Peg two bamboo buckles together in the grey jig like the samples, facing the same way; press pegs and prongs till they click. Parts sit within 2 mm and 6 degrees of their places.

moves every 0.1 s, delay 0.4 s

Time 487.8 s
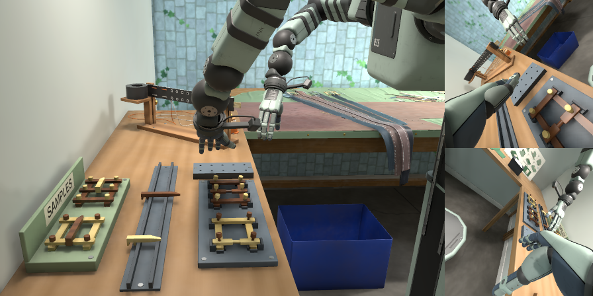C520 R535586514500600500461500408080t513490603i518589604m503590605r489590602e580503585 L495587451499600500504500400026t552417565i522382584m504375589r483385588e525484397

Lt483516509i499512465m500531454r506541450
Lt489509503r502510465
Lr500500487
Lt498503502i500500499m500499495r500500495
Lt499502501
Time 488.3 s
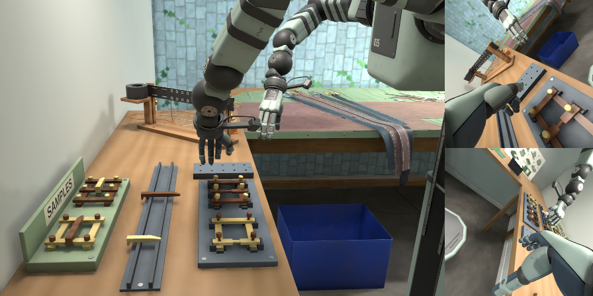C520 R535586514500600500461500408080t513490603i518589604m503590605r489590602e580503585 L495587451499600500504500400000t541435582i517465567m504462581r490459585e525484397

L501500499501500500500
L499503498503500501500m500500499
L497507496505500503500
L496511493506500505500
L495512493507500505500
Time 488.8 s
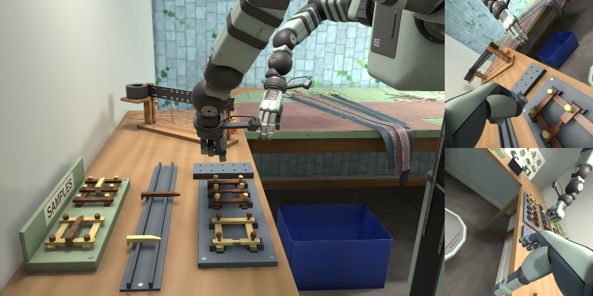C520 R535586514500600500461500408080t513490603i518589604m503590605r489590602e580503585 L495587451499600500504500400000t529444586i517465554m504466555r492468549e525484397

L496511494507500505500
L497509495506500504500
L498506496504500503500
L500504498502500502500
L500502499
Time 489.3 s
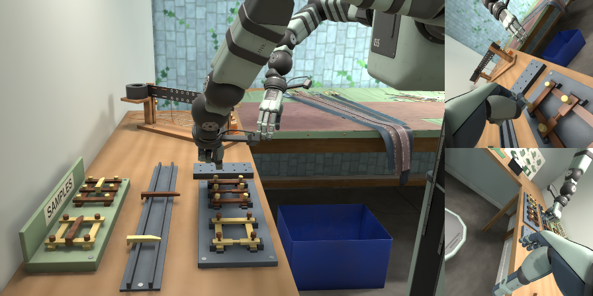C520 R535586514500600500461500408080t513490603i518589604m503590605r489590602e580503585 L492591450494599509503509400000t529445586i517465554m504466554r492468549e524490392

L501502499
L501502499
L500503499
L500503498
L500503497
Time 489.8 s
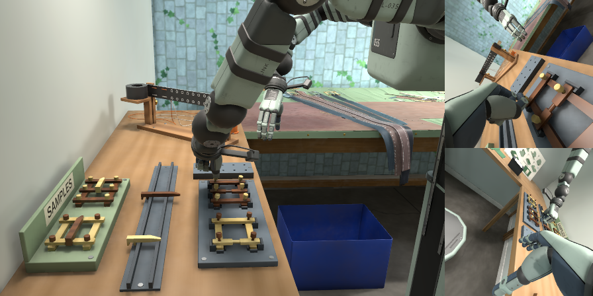C520 R535586514500600500461500408080t513490603i518589604m503590605r489590602e580503585 L491595449489598515502515401000t529445586i517465554m504466554r492468549e524495389

L501503497
L501505498
L501506498t499502502
L502507498
L502507499
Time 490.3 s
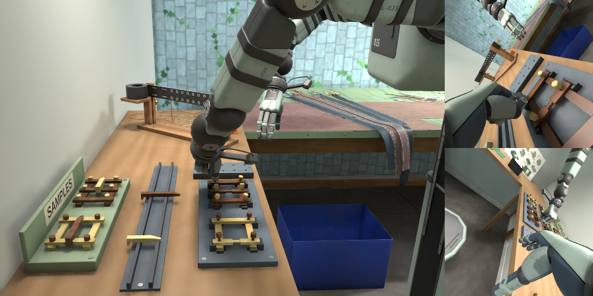C520 R535586514500600500461500408080t513490603i518589604m503590605r489590602e580503585 L491596448489598515502515401000t529444584i517465554m504466554r492468549e524496389

L502506499
L502506500t500504505
L502506500
L502506500t500505506
Lt500505507
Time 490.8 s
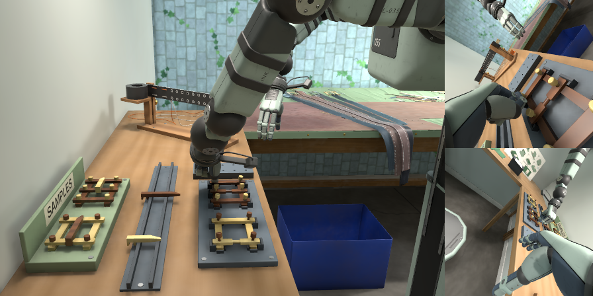C520 R535586514500600500461500408080t513490603i518589604m503590605r489590602e580503584 L490597447489598516502516401000t529443582i517465553m504466554r492468549e524498389

hold
Lt500506508
hold
Lt499507509
L502508500
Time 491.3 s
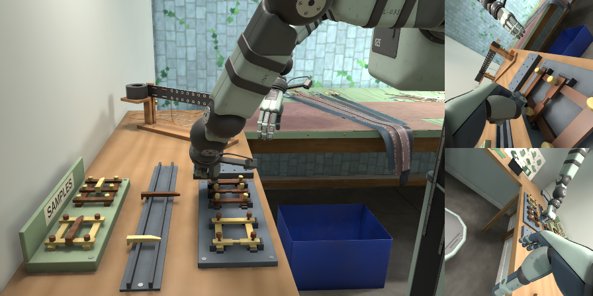C520 R535586514500600500461500408080t513490603i518589604m503590605r489590602e580503584 L490598447489598516502516401000t529443582i517465553m504466554r492468549e524499389

Lt499508510
L502509500
Lt500508510
Lt500509510
hold
Lt500510510
hold
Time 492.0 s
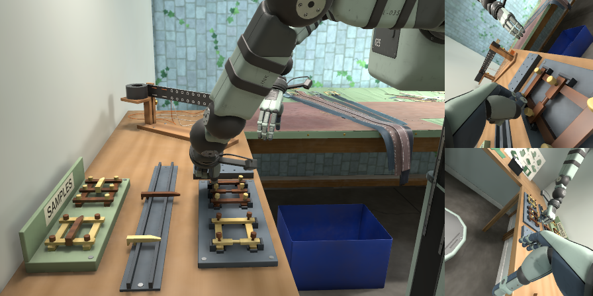C520 R535586514500600500461500408080t513490603i518589604m503590605r489590602e580503584 L490598448489598516502517401000t529443583i517465553m504466554r492468549e524499389

L502505499t499511510
L502500500t499511511
L502495500t499511510
L502492500
L502492499t500508506
